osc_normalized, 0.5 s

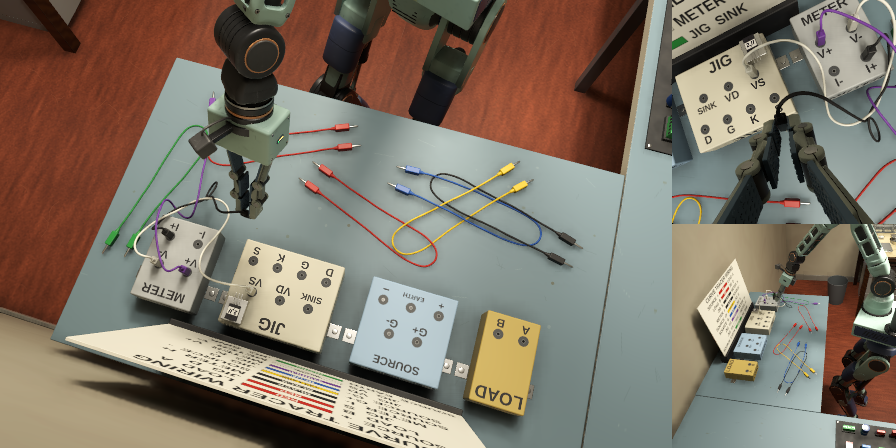R 582 57 965, 40 13 -91, 17 -98 -6, 11. Base. Camera 729 342 1772, -23 -18 -95, -58 81 -1

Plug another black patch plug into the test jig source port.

[0.233, 0.157, -0.235, -0.005, -0.387, 0.102, 1.00, 0.000, 0.000, 0.000]
